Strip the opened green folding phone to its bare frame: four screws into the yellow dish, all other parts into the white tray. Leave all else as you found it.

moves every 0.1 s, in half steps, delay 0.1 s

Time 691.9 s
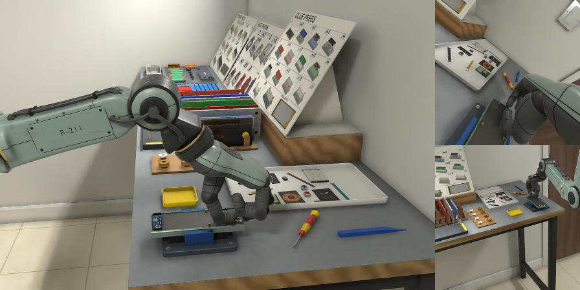C521 R508601420504600500599496514000t522544629i524570631m508552586r487548576e392556407

Rt501504498m500500496r500500497
Rm500500496r500500497
Rm500500496r500501497
Rm500500496r500501497
Rt500502499m500500497r500501497
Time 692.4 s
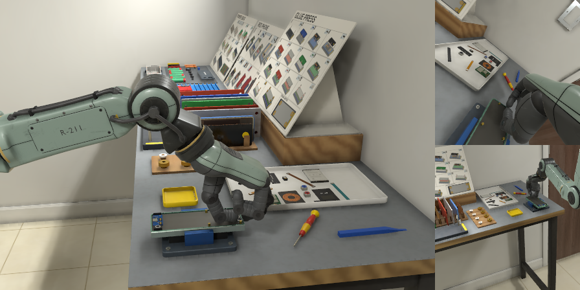C521 R509601420504600500599496514000t523546628i524570631m508552580r487549572e392556407

Rm500501497r500501497
Rr500501498
Rm500502499r500502498
Rm500501499
hold
hold
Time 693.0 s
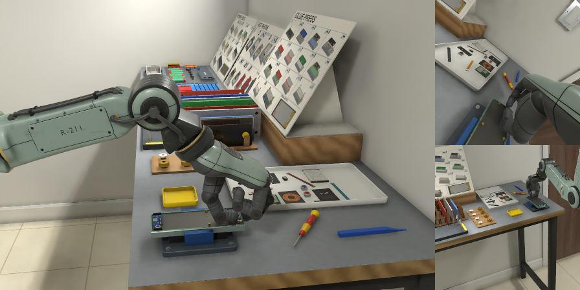C521 R509601420504600500599496514000t523546628i524570631m508554576r487552567e392556407

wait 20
Ri501495498
hold
hold
hold
hold
hold
hold
hold
hold
hold
hold
hold
R498498500
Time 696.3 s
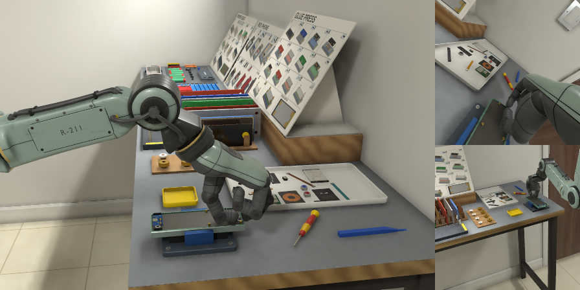C521 R509601420504600500599496514000t523546628i524570631m508554576r487552567e392556407

R498494500
R498484500
R498470500r500500501
R500472500t500502500i500498500m500500501
R500486500t500498502i500501502m500499514r500497513
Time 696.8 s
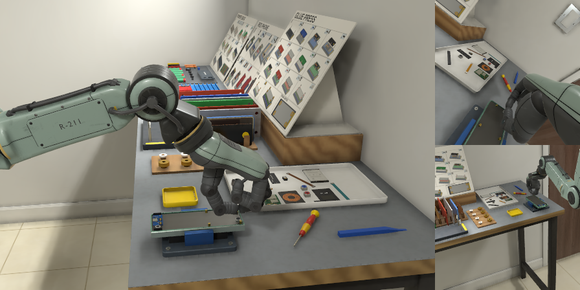C521 R508596420505600500599495514000t523547627i525565629m508554576r487552568e392556407

R500498500t500502502i500498502
Rt499503501i500497501
Rt500501499i500498499r500500502
R500506500t500499499i500500499
R500518500t500496500i500504499
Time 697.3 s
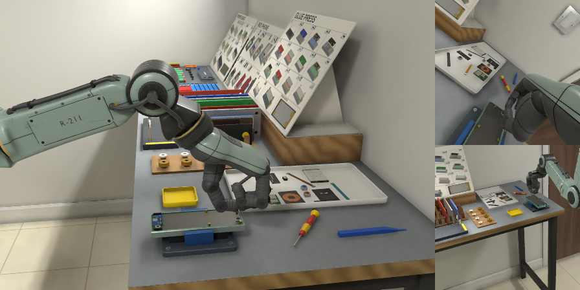C521 R508596420504600500599496514000t522548628i525564631m508552589r487549580e392556407

R500520500t500494501i499507500
Rt500493500i499508500r500500501
Rt500495500
hold
hold
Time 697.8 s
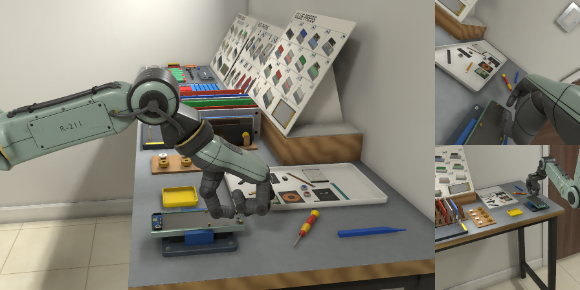C521 R508599420504600500599496514003t522540629i524573630m508553590r487549580e392556407

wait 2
R500506500
R500512500
R498512500
R498508500
hold
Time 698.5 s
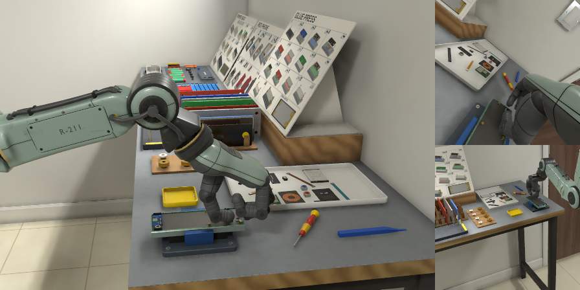C521 R508601420504600500599496514004t522540629i524573631m508553590r487549580e392557407

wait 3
R502500502t500503500i500498500
Rt500506500i500495500
hold
Rt500504500i501495500
Rt500499499i500499499
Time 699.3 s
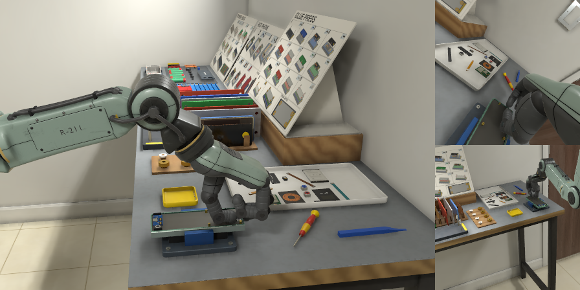C521 R508601420504600500599496514000t522544629i524570631m508553590r487549580e392556407

Rt501501499i501497498m500500498r500500498
Rt501502498i501496497m500499496r500500496
hold
Rt500503499i500495498m500500496r500500496
R498498500t500503499m500500496r500500497
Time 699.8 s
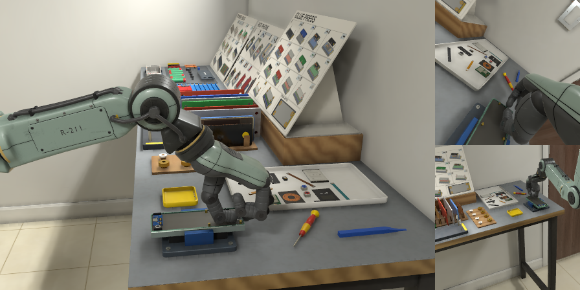C521 R509601420504600500599496514000t523545628i525570631m508552586r487549577e392556407

Ri501495498m500500496r500500497
Rm500500496r500500497
Rm500500496r500501497
Rm500500496r500501497
Rm500500497r500501497
